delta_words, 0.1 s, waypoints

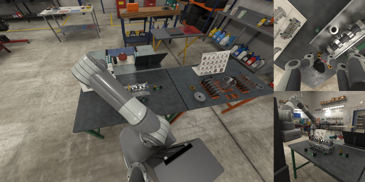R -285 756 581, 0 100 0, 81 0 -59, 8, tips 0 -17 176, 30 102 174, 0 14 178, -30 108 170. Base. Head -26 55. Camera 960, 0 82 58, 100 0 0

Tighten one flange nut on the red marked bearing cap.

R right 0 tipaway 1 cw 2 open 9t500496500i500502500m500505500r500499501 B500500500 E505502
